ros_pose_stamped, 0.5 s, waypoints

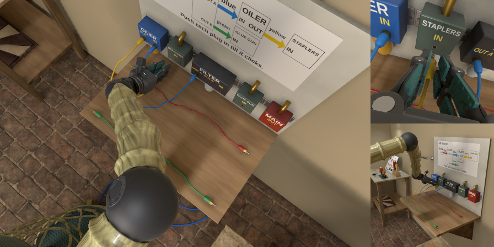R 840 319 975, 84 22 -51, 26 -97 1, 15. Camera 591 -126 1851, 21 24 -95, 81 -59 3
pose: {position: {x: 0.8401, y: 0.3186, z: 0.9746}, orientation: {x: -0.860, y: -0.116, z: -0.494, w: 0.059}}
gripper: {position: 0.0151}

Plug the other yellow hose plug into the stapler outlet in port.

pose: {position: {x: 0.8471, y: 0.3205, z: 0.9707}, orientation: {x: -0.857, y: -0.120, z: -0.496, w: 0.066}}
gripper: {position: 0.0002}
